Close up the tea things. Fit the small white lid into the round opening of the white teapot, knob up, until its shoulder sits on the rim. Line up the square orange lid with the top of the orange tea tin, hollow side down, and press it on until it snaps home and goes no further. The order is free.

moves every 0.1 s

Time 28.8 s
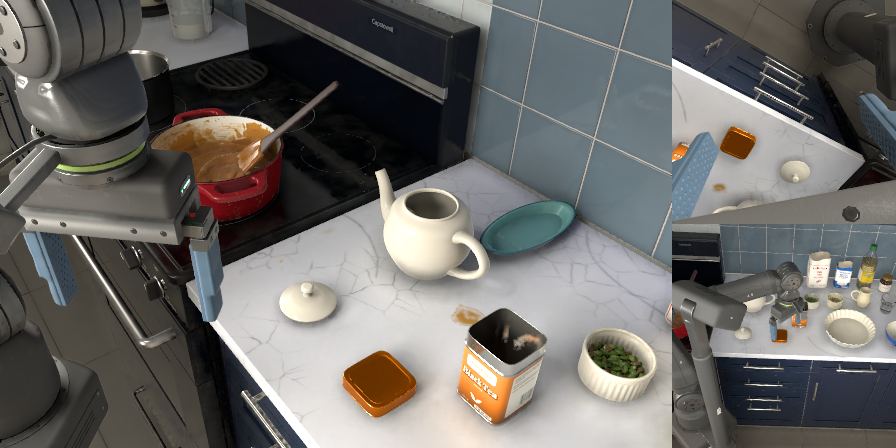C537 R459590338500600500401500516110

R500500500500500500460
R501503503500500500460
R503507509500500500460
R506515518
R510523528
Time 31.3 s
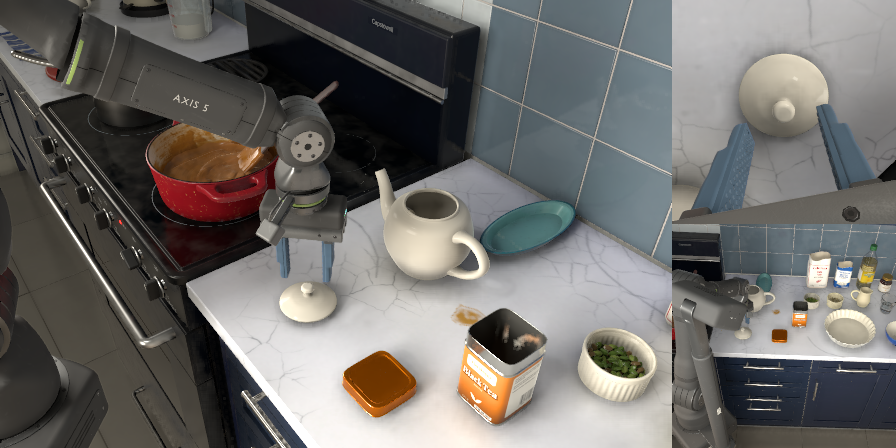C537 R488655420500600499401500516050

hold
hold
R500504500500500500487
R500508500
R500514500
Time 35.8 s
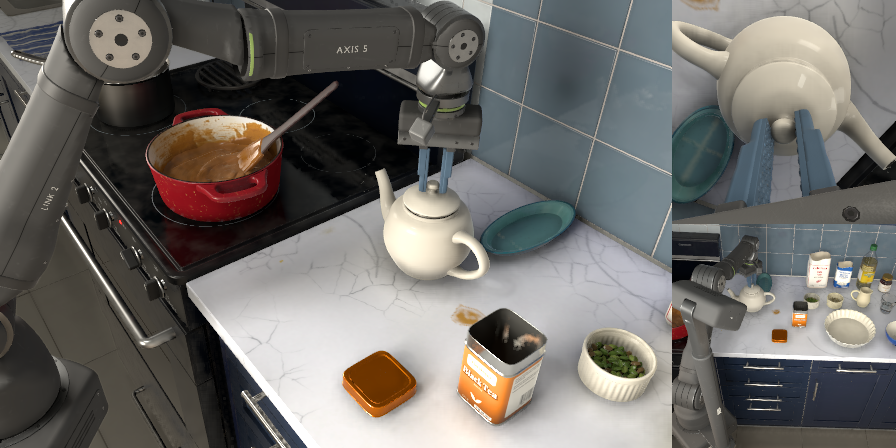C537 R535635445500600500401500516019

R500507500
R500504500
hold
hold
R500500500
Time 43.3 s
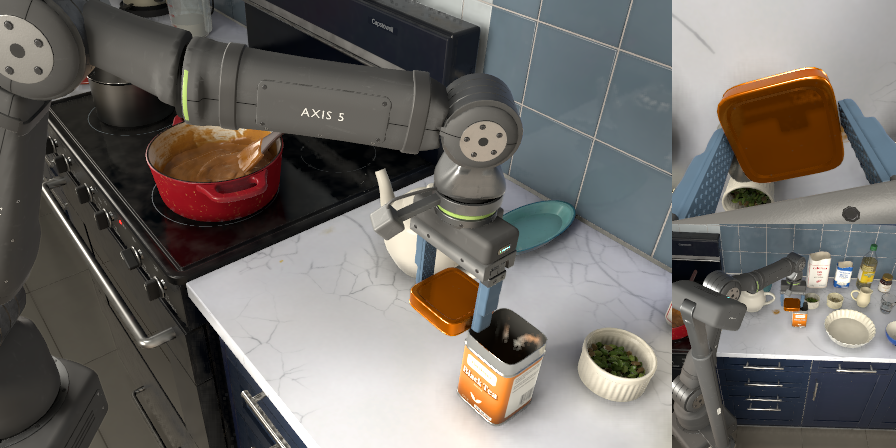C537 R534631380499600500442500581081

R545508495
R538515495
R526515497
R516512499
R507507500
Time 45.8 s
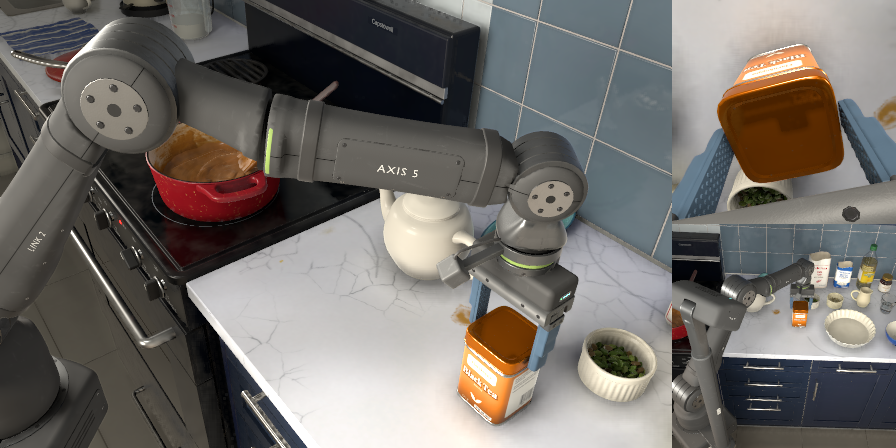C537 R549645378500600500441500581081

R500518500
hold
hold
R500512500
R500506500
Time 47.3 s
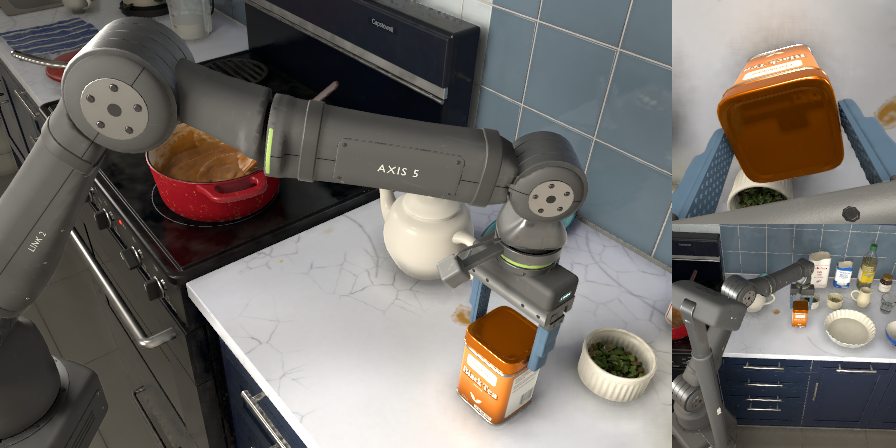C537 R549645378500600500441500581081

hold
hold
hold
R500499500500500500511
R500494500
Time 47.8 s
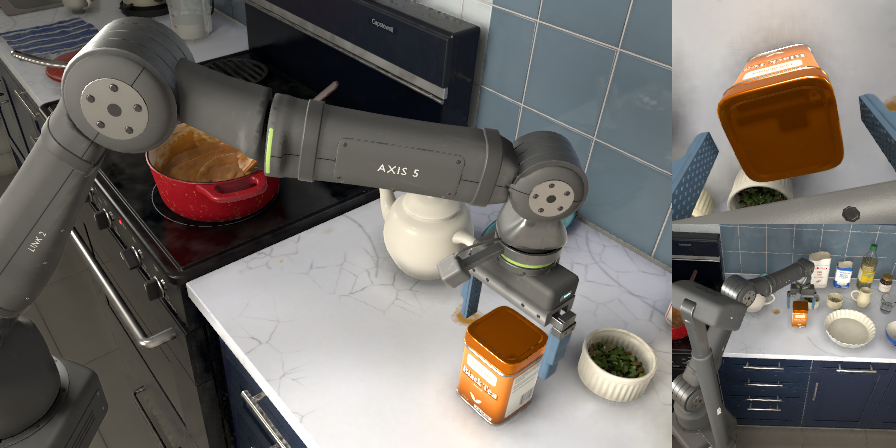C537 R549645378500600500441500581110

R498487500
R488479501
R476474501
R465477501
R461486501
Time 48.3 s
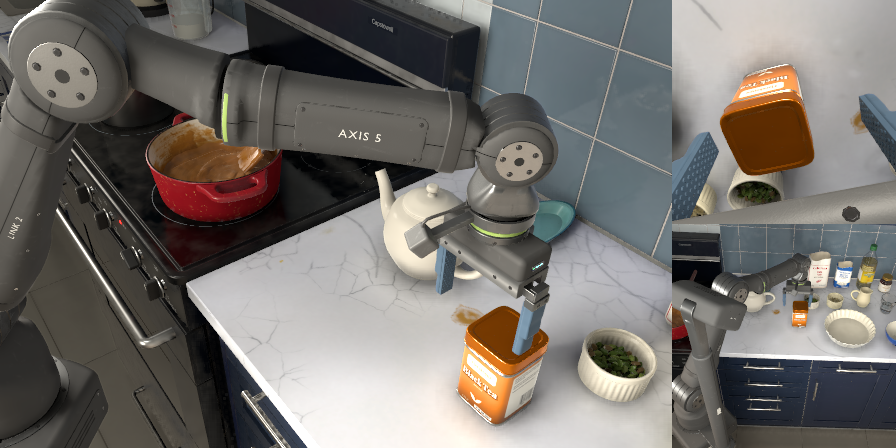C537 R540635379500600500441500581110

R468492502
R479495501
R490498501
hold
hold
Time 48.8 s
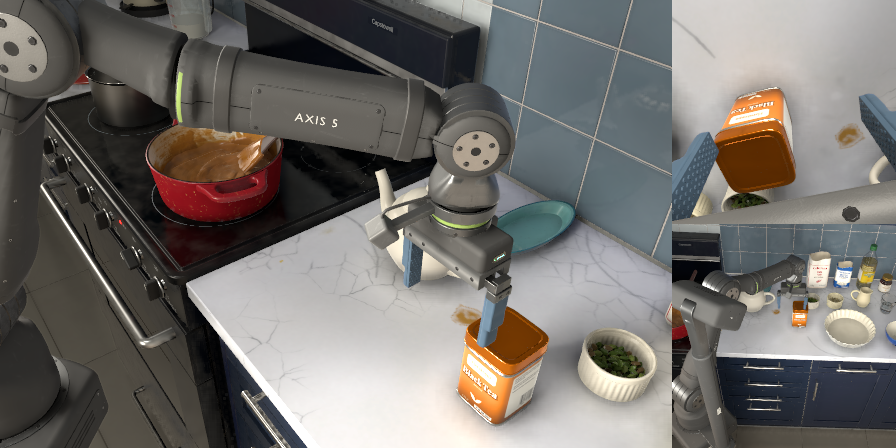C537 R530633379500600500441500581110

hold
R500500500
hold
hold
hold
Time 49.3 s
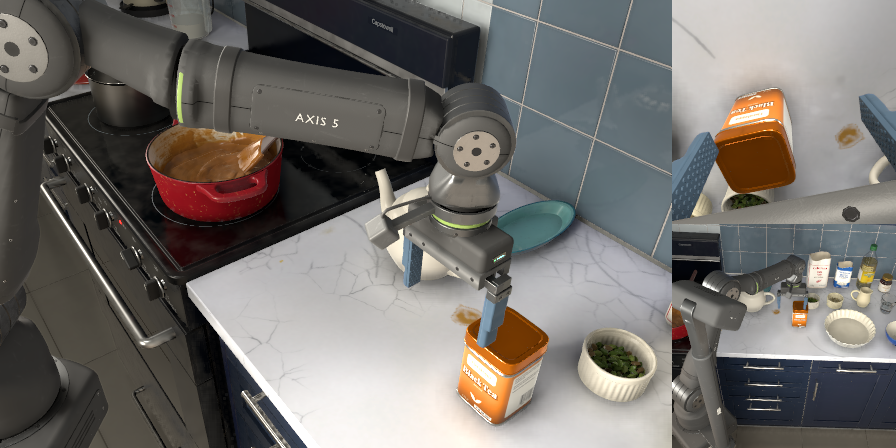C537 R530633379500600500441500581110

hold
hold
hold
hold
hold
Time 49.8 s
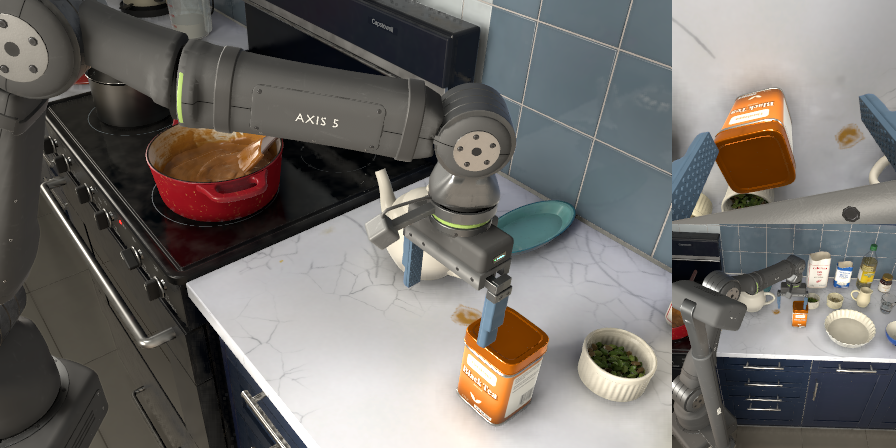C537 R530633379500600500441500581110

hold
hold
hold
hold
hold
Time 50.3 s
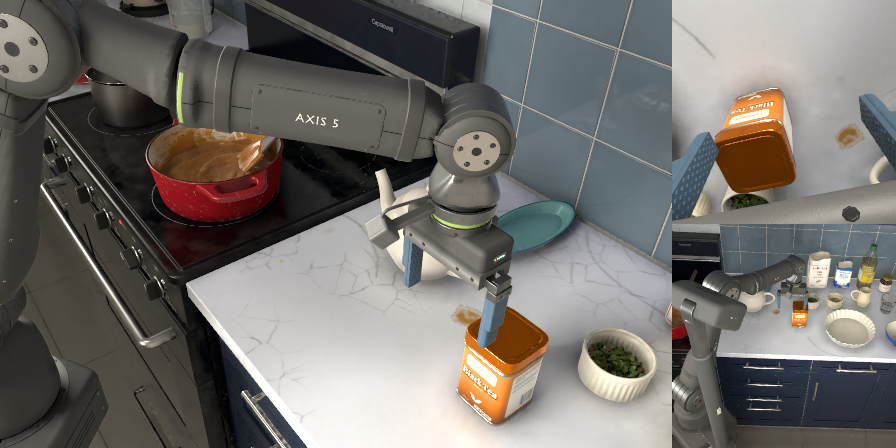C537 R530633379500600500441500581110

done
